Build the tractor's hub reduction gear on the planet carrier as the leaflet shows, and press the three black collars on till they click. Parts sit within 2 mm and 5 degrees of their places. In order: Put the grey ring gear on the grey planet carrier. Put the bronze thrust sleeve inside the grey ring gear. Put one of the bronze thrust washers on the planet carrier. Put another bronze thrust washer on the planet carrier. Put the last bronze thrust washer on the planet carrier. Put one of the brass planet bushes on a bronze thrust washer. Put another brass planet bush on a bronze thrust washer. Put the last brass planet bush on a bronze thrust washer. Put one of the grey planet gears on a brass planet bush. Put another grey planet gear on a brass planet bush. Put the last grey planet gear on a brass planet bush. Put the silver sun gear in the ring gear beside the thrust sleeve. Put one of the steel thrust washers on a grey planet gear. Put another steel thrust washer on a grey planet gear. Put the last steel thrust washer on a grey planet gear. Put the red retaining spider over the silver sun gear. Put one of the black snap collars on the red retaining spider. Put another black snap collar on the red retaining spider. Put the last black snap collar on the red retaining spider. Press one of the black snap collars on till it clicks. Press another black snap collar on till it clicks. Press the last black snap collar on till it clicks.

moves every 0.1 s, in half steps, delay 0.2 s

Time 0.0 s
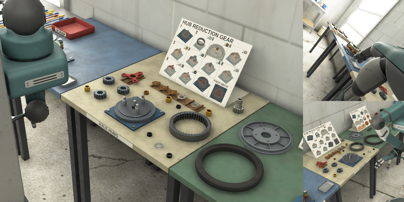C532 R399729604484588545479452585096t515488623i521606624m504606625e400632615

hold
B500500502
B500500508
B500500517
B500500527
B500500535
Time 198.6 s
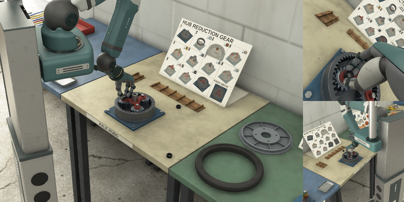C532 R483742659498600501570500571014t515531624i524560626m506561624e490609661

Rt500496500i500504500m500504500
Rt500494500i500508500m500507500
Ri500507500m500507500
Rt501498500i500504500m500504501
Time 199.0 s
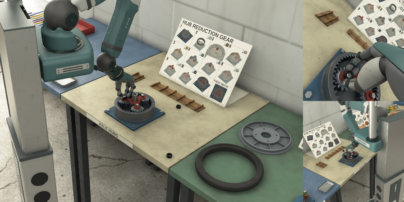C532 R483742659498600501570500571018t514529625i524562626m507563625e490609661

hold
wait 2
R500472500
R503446496500502500500
R516440484500508500500
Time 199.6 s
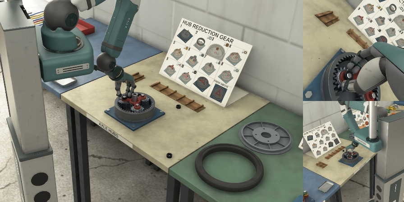C532 R483743659498600501570500571028t515525625i524569626m507569626e490609661

R533456466500518500500
R556482447500528500500
R571504429500536500500
R576520418498540500500
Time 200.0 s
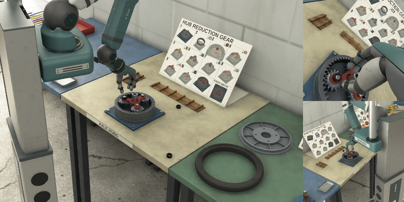C532 R486732656498600502574500567028t515525625i524569626m507569626e491597655

R577524414498540500500
R575526412498538498500
R571526409498538498500
R566528404498536498500
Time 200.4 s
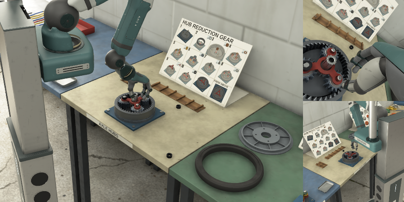C532 R500735641498600502589501545028t515525625i524569626m507569626e504599639

R562528402498536500500
R559528399498536500500
R555528399498534500500
R549528396498532500500
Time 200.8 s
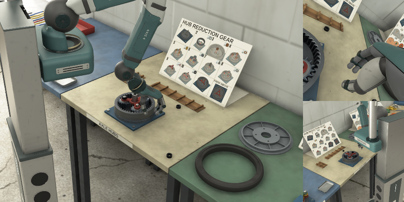C532 R514741623499600501598500520028t515525625i524569626m507569626e513604619

R547528396498532500500
R543530395498530500500
R540532399498528500500
R532532416498522500500
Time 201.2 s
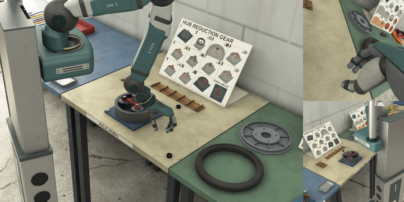C532 R524746603499600501600501496028t515525625i524569626m507569626e517608599

R521530438498514498500
R511520467
R504508486498502500500
hold
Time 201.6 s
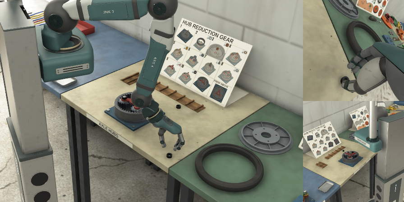C532 R531753586499600500598501481028t515525625i524569626m507569626e516613585

hold
hold
hold
R496512501
R492526501
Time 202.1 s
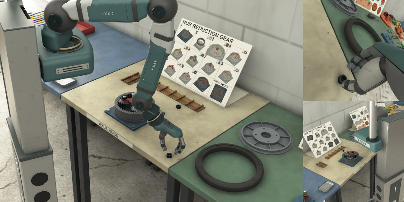C532 R531754584500600500598500480028t515525625i524569626m507569626e516614584

R494532501
R498526502
R500514502
R500506500
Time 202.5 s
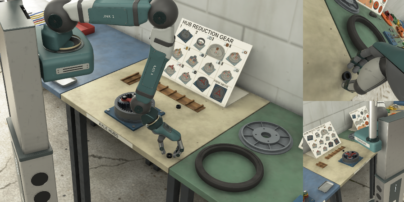C532 R530759584499600500598500480028t515525625i524569626m507569626e517619583

hold
hold
R500500500t500506500i499493500m500494500
hold
Rt500506500i500493500m500494500
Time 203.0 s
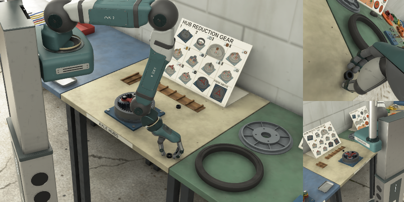C532 R530760584500600500598500480028t515525625i524569626m507568626e517621583

Rt500505500i500493500m500494500
Rt500500499i500497499m500494499
Rt500503499i500497499m500498499
Rt501508498i499497498m500498498
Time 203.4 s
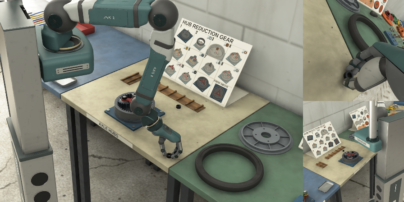C532 R530760584500600500598500480016t515530625i524561626m507562626e517621583

Rt501513497i499496499m500498498
R500498500t501513496i499495498m499496498
R497486504t501512497i499494498m499495498
R494474513500498500500t502510497
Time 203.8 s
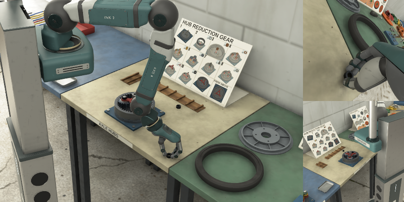C532 R530760584500600500598500480015t515531624i524561626m507561625e517621583

R481468538500490500500
R465468562500482500500
R454470580500476500500
R451472590500474500500
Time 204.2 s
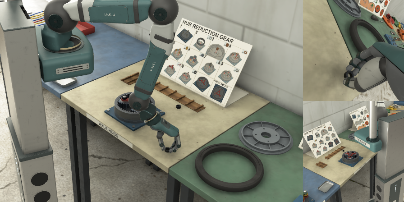C532 R527755589500600500599500484014t515532624i524561625m506561625e517617586

R451472592500470500500
R448470594500468500500
R448470594500466500500
R448470596502466500500
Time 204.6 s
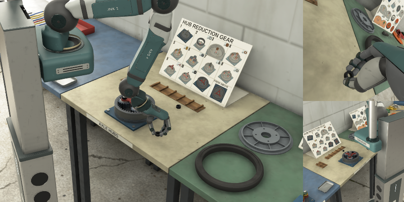C532 R518749607500600499600500504014t515532624i524561625m506561625e518613601

R448470596502464500500
R448470594502464500500
R448472594500462500500
R451474592500462500500
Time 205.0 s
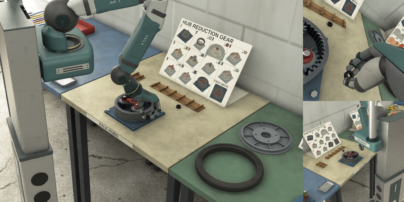C532 R507743626500600499596500528014t515532624i524561625m506561625e514609621

R457484579500468502500
R468496558502476502500
R481502534
R492500513502496500500
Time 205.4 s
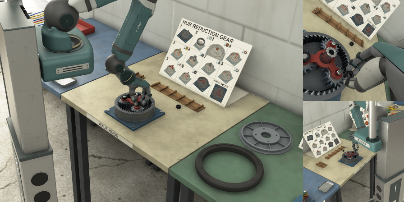C532 R498738642500600499586501551014t515532624i524561625m506561625e505604640

hold
hold
hold
hold
R502504502
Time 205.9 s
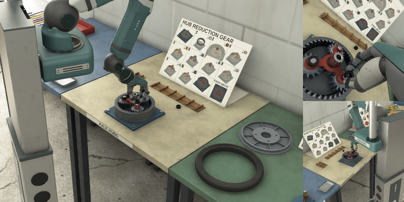C532 R497739645500600500584500554014t515532624i524561625m506561625e503604644

R502508502502502500500t500510497i499493498
R502510500
R500512500
R500516500
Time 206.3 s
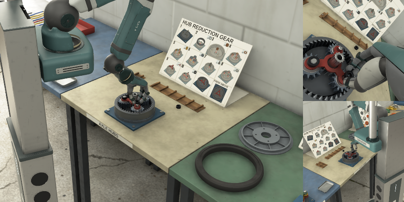C532 R497739645500600500585500553014t515532624i524561625m506561625e503605644

R500518500
hold
R500504500
Rt503511497
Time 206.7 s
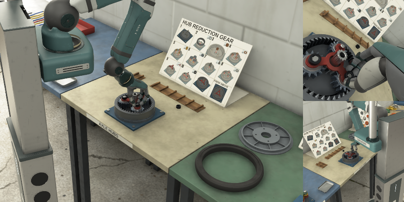C532 R497743645500600501585500553014t514531624i524560625m506561625e504608645

hold
Rt502508498i499496499m500496499
Rt500503500i500499500m500499500
Rt499499500i500501500m500501500
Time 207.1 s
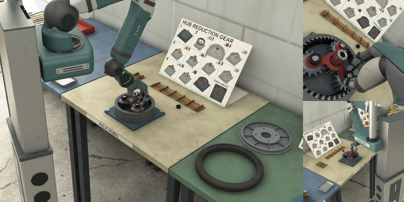C532 R497743645500600501585500553014t514531624i524560625m506561625e504609645

Rt500497500i500503500m500503500
Rt500495500i500505500m500505500
Rt501494500i500508500m500507500
Rt501497500i500506500m500505500
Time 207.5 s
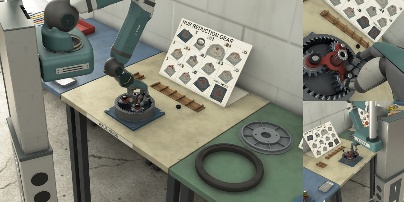C532 R497743645500600501585500553018t514529624i524562626m506563626e504609645

Ri499503500m500502500
hold
hold
R502478500
R508462503500502502500
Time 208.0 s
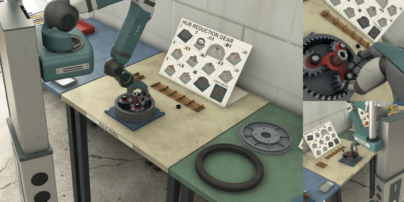C532 R497743645500600501585500553028t514525624i524569626m506569626e504609645

R526468514502504502500
R551490527504506503500
R573510541506510503500
R584522546506510503500
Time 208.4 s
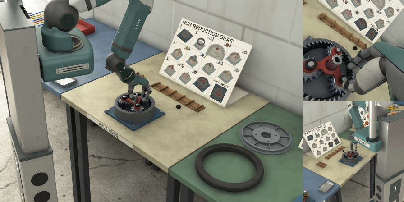C532 R499738646499600501586500552028t514525624i523568626m506568626e502602644

R586528548506510503500
R586530548506510503500
R586530548508512503500
R588530549508512501500
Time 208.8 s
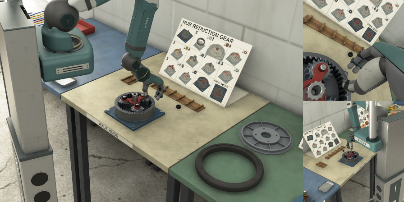C532 R515741655497600505589500546028t514525624i523568626m506568626e503602643

R586530546506510501500
R585530544506508501500
R566530535504508501500
R545528524504506501500
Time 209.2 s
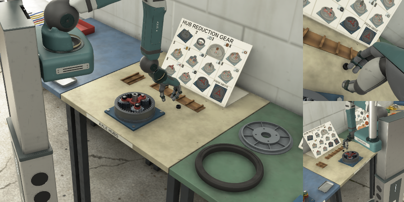C532 R533748665496599510592500539028t514525624i523568626m506568626e505608643

R523518511
hold
hold
hold
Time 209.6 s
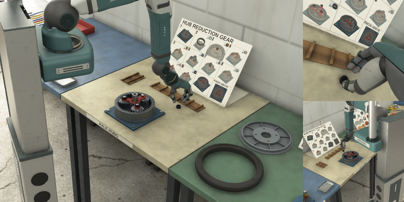C532 R543753671495599512594500535028t514525624i523568626m506568626e507615643

hold
R498510498
R496520497
R498526498
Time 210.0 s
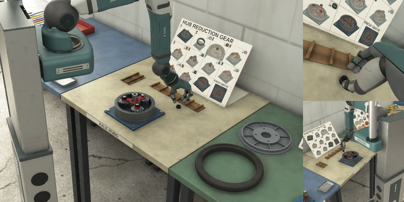C532 R543753671495599512594500535028t514525624i523568626m506568626e507615643

R500526498
R498522498
R500516500
R500508500
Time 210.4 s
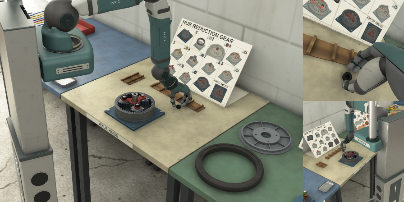C532 R543759671495599512594500535028t514525624i523568626m506568626e507619643

hold
Rm501501500
hold
Rt501505500i500494500m500496500
hold
Rt500505500i500494500
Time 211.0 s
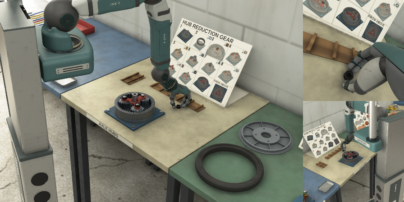C532 R543760670496599512594500535027t515525624i523568626m507568625e508621643

Rt500504500i500494499m500496500
Rt500504500i500494500m500496501
Rt500499500i500499500
Rm500496501
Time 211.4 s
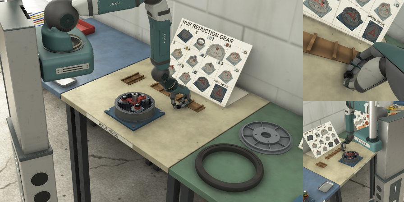C532 R543760670496599512594500535017t515530625i524562626m506563625e508621643

Rt501504499i500496499m500499500
Rt501509498i500494499m500499499
R498504500t501513497i499493498m500498498
R498500500t501513497i498493498m500496498
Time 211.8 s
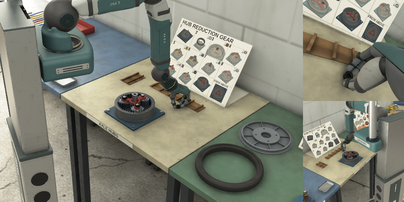C532 R543760670496599512594500535016t515529625i524560626m506560626e508621643

R498488500
R496472499
R478454497500498500500t502511497
R454444494498494500500
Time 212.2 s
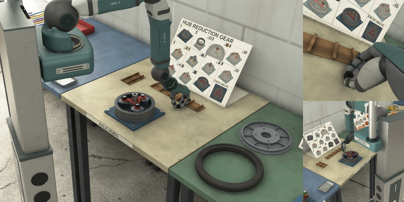C532 R543759670496599512594500535014t514531624i524560626m506561625e507621643

R431446490498492500500
R415454488498490500500
R405462487498488500500
R403464486498486500500
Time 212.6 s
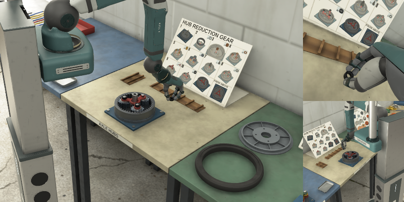C532 R532748669495599511592500539014t514531624i524560626m506561625e505610644

R403464486498486500500
R407468487498486500500
R422480491498488500500
R442494494498490500500
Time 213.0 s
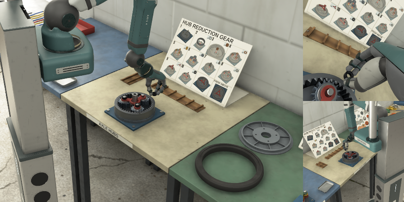C532 R513740666495599510588500548014t514531624i524560626m506561625e499601648

R468500498
R488502500500498502500
hold
hold
